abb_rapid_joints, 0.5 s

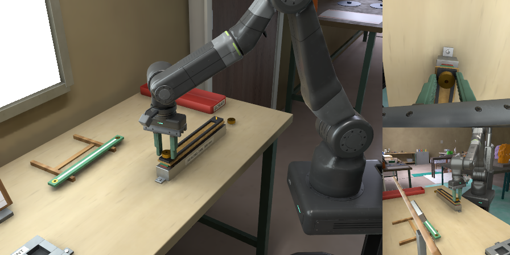R joints -8 33 87 0 60 121, 548 -1 79, 0 0 -100, 92 -40 0, 34. Torso joints 410. Base. Camera 458 975 705, 2 -87 -49, -100 0 -3
MoveAbsJ [-7.5,33.5,86.6,0.1,59.7,120.8], vmax, fine, tool0;
g_MoveTo 34.1;
Set_torso [409.9];
Set_base [0.0,0.0,0.0];

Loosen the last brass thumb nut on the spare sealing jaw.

MoveAbsJ [-7.6,33.5,86.6,-0.1,59.7,147.0], vmax, fine, tool0;
g_MoveTo 0.1;
Set_base [0.0,-0.1,0.0];
